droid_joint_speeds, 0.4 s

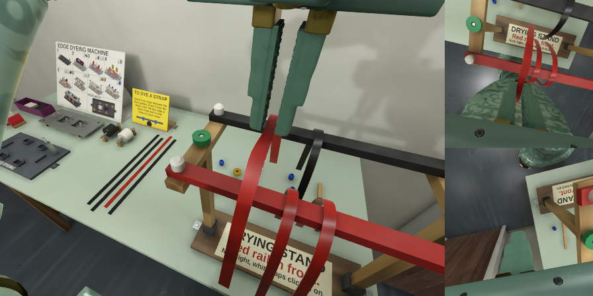R joints 145 70 -99 128 -108 136 11, 324 -300 1161, 1 -1 -100, 1 100 -1, 0. L joints 132 18 -69 106 -101 137 48, 297 42 1250, 1 0 -100, -1 -100 0, 10. Torso joints 299. Base. Head 22 43. Camera 158 30 1339, 67 27 -69, 37 -93 0

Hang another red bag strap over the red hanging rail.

[0.00, 0.01, 0.00, 0.00, 0.00, 0.00, -0.01, 1.00, -0.48, -0.01, -0.06, 0.51, -0.15, -0.37, 0.52, 1.00, 0.000, 0.000, 0.000, 0.000, 0.00, 0.00]
